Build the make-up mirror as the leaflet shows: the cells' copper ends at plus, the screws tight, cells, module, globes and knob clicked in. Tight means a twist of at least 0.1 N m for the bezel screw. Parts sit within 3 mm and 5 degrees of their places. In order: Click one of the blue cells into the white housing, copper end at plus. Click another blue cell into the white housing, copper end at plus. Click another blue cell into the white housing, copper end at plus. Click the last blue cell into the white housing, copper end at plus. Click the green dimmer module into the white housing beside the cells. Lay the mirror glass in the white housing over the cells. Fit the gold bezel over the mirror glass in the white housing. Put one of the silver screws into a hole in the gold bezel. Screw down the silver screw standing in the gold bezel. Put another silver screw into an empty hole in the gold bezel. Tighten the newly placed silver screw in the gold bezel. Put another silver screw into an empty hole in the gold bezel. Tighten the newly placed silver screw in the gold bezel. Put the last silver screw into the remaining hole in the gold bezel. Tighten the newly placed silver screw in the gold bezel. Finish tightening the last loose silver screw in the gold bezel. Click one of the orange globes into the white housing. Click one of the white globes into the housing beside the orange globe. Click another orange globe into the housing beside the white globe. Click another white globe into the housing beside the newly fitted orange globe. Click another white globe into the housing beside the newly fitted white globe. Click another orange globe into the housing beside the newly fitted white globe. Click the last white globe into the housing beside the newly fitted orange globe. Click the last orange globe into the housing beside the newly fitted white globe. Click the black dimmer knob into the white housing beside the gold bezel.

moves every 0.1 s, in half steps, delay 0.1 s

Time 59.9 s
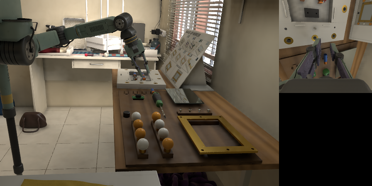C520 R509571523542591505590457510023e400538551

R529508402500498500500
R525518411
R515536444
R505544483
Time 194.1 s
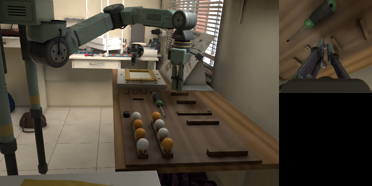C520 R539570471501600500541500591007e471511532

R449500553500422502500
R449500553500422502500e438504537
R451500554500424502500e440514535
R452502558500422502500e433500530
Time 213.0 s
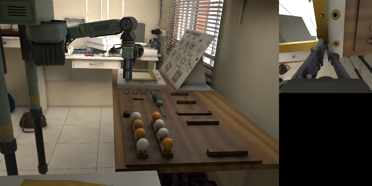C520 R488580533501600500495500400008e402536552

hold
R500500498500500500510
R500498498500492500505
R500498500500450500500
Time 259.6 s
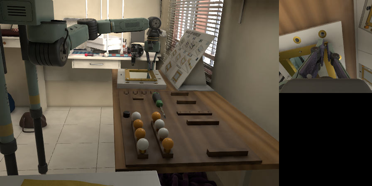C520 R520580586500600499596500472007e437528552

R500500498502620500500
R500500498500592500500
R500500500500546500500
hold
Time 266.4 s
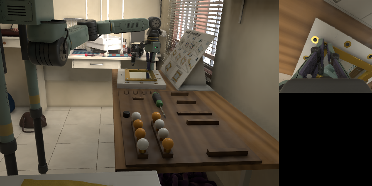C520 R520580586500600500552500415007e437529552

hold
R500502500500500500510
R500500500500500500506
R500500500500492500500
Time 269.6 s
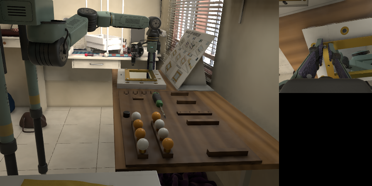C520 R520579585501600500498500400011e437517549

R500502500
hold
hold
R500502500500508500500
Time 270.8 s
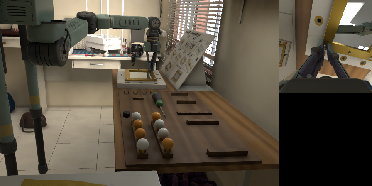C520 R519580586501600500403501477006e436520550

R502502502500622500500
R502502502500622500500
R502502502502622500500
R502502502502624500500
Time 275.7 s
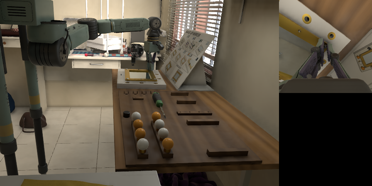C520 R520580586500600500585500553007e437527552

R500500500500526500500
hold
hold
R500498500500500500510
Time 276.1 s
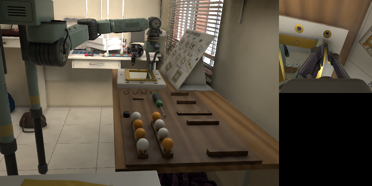C520 R520580586500600500597500526007e437528552

R500498500500492500506
R500498500500454500500
R498498500500412500500
R498500500500392500500
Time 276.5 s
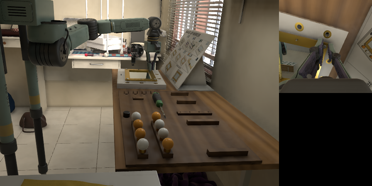C520 R520580586501600500592500540013e437527552

R500500502498390500500
R500500502498390500500
R498500500500390500500
R498500500500388500500
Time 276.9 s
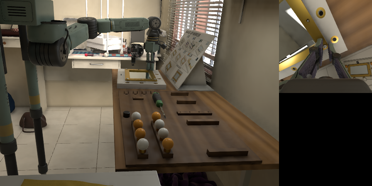C520 R520580586501600500534500594013e437526551

R498500500500390500500
R498502500498390500500
R500502500498390500500
R500500500500388500500
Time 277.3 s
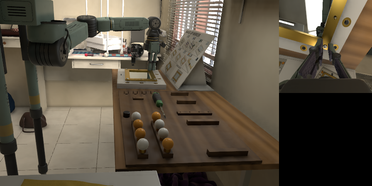C520 R520580586501600500453500588013e436524551

R500502498500398500487
R498502498500436500500
R498500500500476500500
R500500500
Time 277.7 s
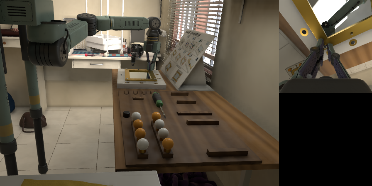C520 R520580586501600500408500538009e436522551

hold
hold
R500500500500508500500
R500500500500548500500
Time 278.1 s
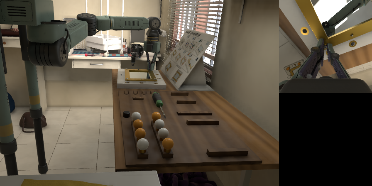C520 R520580586501600500407500536007e436522551

R500500500500588500500
R500500502500610500500
R500500500500612500500
R502500500502614500500
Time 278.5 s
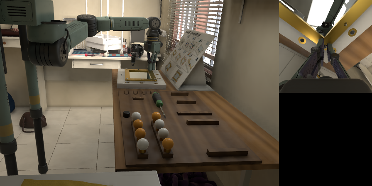C520 R520580586501600500438501579007e436524551

R502500500502608500500
R502500500500582500500
R502500500500554500500
R502500500500540500500
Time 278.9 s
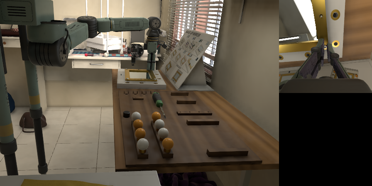C520 R520580586500600500508500600006e437525551

R500500500500538498500
R500500500500488500500
hold
hold
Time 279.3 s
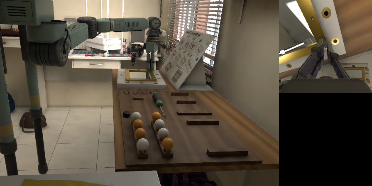C520 R520580586500600500523500597006e437526551

hold
hold
R500500500500518500500
R500500500500538500500
R500500500500548500500
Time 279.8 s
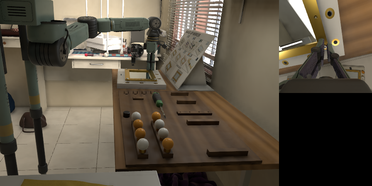C520 R520580586500600500523500597006e437525551

R500500500500546500500
R500500500500530500500
hold
R500500500
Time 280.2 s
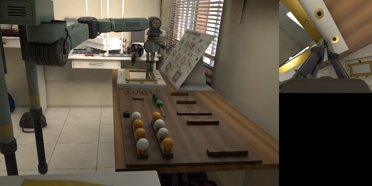C520 R520580586500600500550500587007e437526551

hold
R500500500500502500510
R500500500500502500506
R500500502
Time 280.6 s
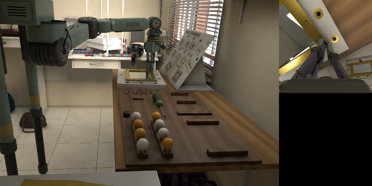C520 R520580586500600500551500586009e437526551

hold
R500500502500508500500
R500500500500548500500
R498500500500590500500
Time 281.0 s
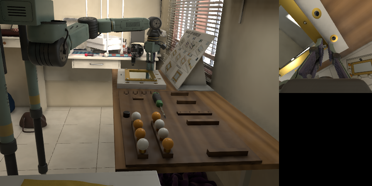C520 R520580586500600500557500582013e437526551

R500500500500610500500
R500498498500614500500
R501496496500616500500
R500496498500608500500
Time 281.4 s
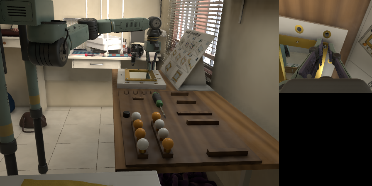C520 R520579586500600500599500516013e437527552

R500498500500570500500
R500500500500524500500
hold
hold
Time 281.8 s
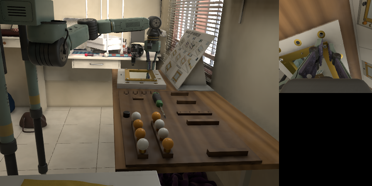C520 R520579586500600500596500474013e437528552

R500486498500492500500
R501472494500484500500
R500476488500474500500
R501488486500466500500
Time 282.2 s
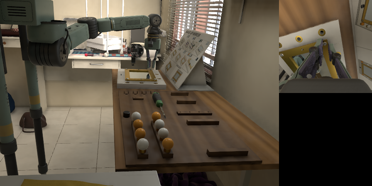C520 R520575585500600500598500482013e437526551

R501496486500464500500
R501498486500462500500
R501498484500460500500
R501498482500456500500
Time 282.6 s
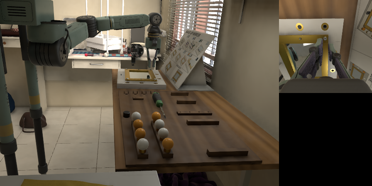C520 R520574582500600500600500509013e436524551

R503500474500436500500
R503502466498416500500
R501500462498408500500
R502500460500404500500
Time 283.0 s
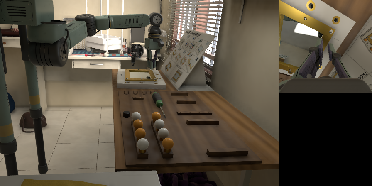C520 R521574576500600500582500558013e435523551

R503500462500402500500
R503500462498404498500
R501500462498404500500
R501500462500406500500
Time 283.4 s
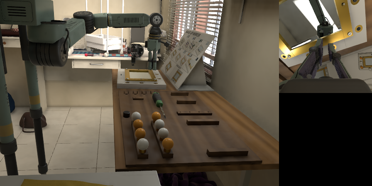C520 R521574567501600500522500597013e432520551

R503500462500404500500
R503500462500404500500
R503500462498404500500
R501500462498406500500
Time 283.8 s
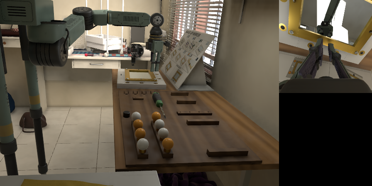C520 R522574559500600501454499589013e432515550

R502498460498402500500
R501500462500404500500e499488496
R503500462500404500500e502506502
R503502462500404500500e502502500
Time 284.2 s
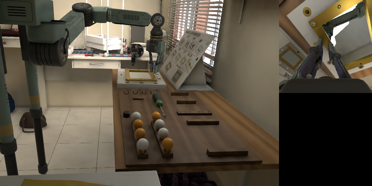C520 R522574550500600501406500535013e432511548

R503500462498404500500e502498498
R503500462498404498500e502504500
R504500460500402500500e505494497
R501500464500408500500e506506501
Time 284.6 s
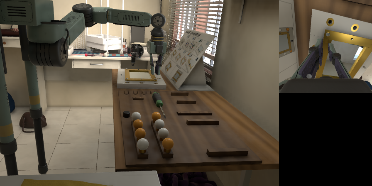C520 R523575542500600500406501465013e433512548

R502500468498422500500e506510503
R500502478498440500500e504502501
R500500488500468500500
R501500496500488500500
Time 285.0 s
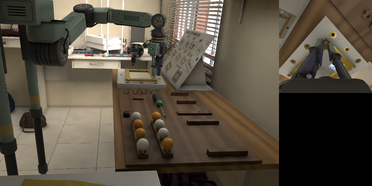C520 R523575536500600500436500423013e434512548

hold
R500500500
R500502500500502500500
R500512500
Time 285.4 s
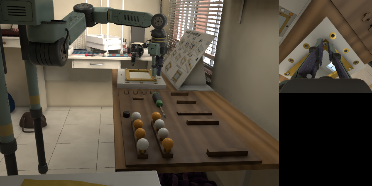C520 R523575536500600500438500422013e434512548

R498524500498502500500
R498526500
R498520502
R500510500
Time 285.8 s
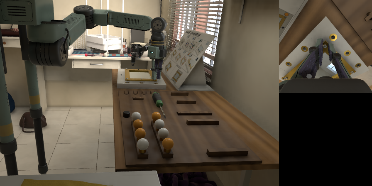C520 R523579536500600500437500422013e434514549

hold
R500502498500502500493
R500502498500502500487
R500502500500500500500
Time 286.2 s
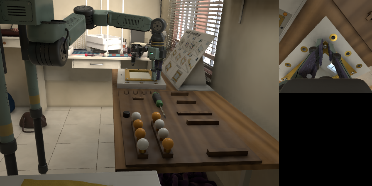C520 R523580536500600500436500423012e434514549

hold
hold
R500500498
hold
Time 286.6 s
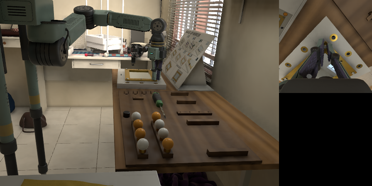C520 R523580536500600500437500423008e434514549

hold
R500500500500548500500
R500500500500596500500
R500500500500614500500
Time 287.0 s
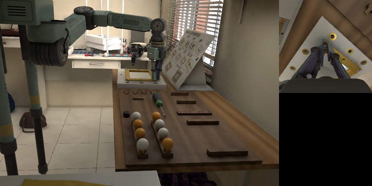C520 R523580536500600500420500439008e434515549

R500500500500616500500
R500500500500616500500
R500500500500614500500
R500500500500614500500e501528506
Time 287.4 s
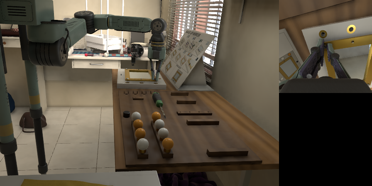C520 R523580536500600500402500521007e434520551

R500500500500614500500
R502500500500614500500
R502500500500616500500
R502500500500614500500
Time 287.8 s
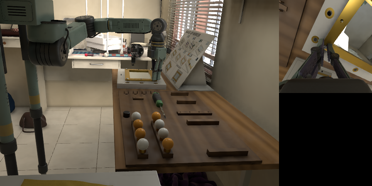C520 R523580536500600500452500588007e434525552

R502500500500614500500
R502500500500616500500
R502500498500614500500
R502500498500614500500
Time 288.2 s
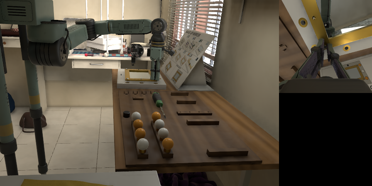C520 R523580536500600500536500593007e435528552

R502500498500614500500
R502500498500616500500
R500500498500614500500e500518502
R500500498500614500500
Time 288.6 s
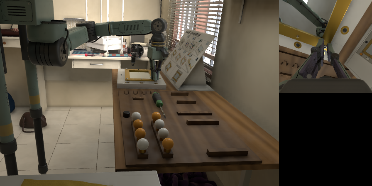C520 R524580536500600500594500534007e436530552

R500500498500608500500
R500500498500568500500
hold
R500500500500504500500
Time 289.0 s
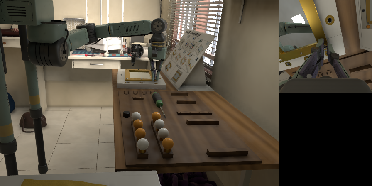C520 R524580536500600500597500474007e436533552

hold
R500500500500500500510
R500500500500500500506
R500498500500492500500
R500498500500454500500
R500498500500414500500
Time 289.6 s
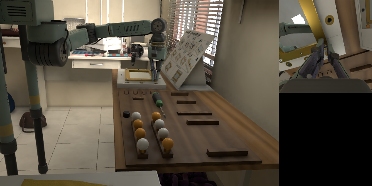C520 R524580536500600500597500475007e436533552

R500498500500394500500
R498498500500392500500
R498498500500390500500
R498500500498390500500e498494500
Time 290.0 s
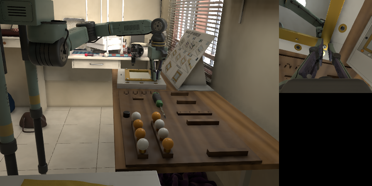C520 R524580536500600500590500545012e436530552

R498500500498392500500
R498500502500392500500
R498500502500392500500
R498502500500392500500
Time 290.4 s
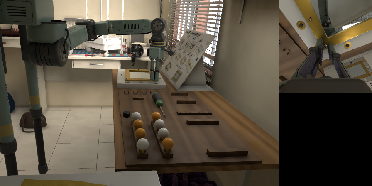C520 R523580536500600500528500596013e435528552

R498502500500390500500
R500500500498398500487
R500500500498438500500
R500502500500476500500
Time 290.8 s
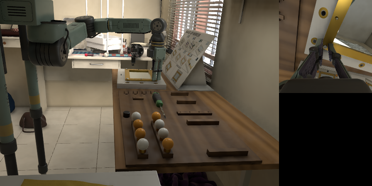C520 R523580536500600500452500587013e434524552

hold
hold
hold
R500500500500508500500
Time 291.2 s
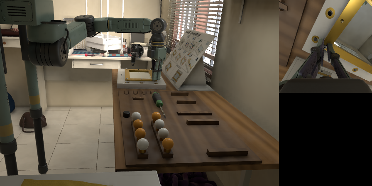C520 R523580536500600500442500582008e434524552

R500500500500546500500
R500500500500588500500
R502500500500608500500e506524503
R502500500500608500500
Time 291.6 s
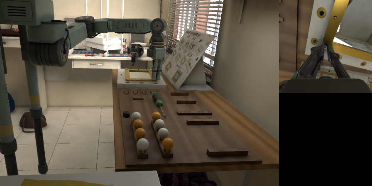C520 R523580536500600500473500596007e434525552

R502500500500610500500
R502500500500614500500
R502500500500608500500
R502500498500610500500
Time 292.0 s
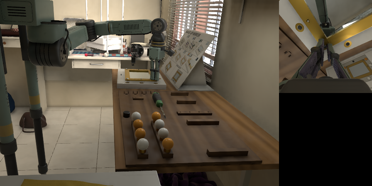C520 R523580536500600500553500585007e435529552

R502500498500612498500
R500500498500612498500
R500500498500612500500
R500500498500606500500
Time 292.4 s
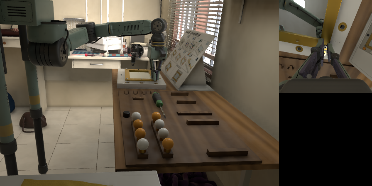C520 R524580536500600500598500519007e435532552

R500500498500564500500
R500500500500522500500
hold
hold
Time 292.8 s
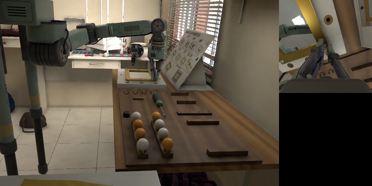C520 R524580536500600500595500469007e436533553

R500500500500500500510
R500498500500492500506
R502498500500454500500
R502498500500412500500
R500498500500392500500e498494500
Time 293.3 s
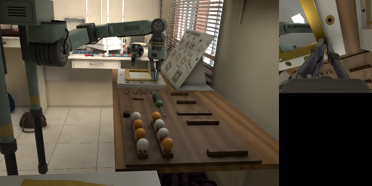C520 R524580536500600500599500483007e436532552

R500500500500390500500
R500500502500390500500
R500500502500390500500
R498500502500390500500
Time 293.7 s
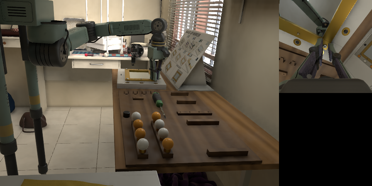C520 R524580536500600500579500561013e436530552

R498500500500390500500
R500500500500390500500
R498502502500390500500e498494500
R498502502500388500500
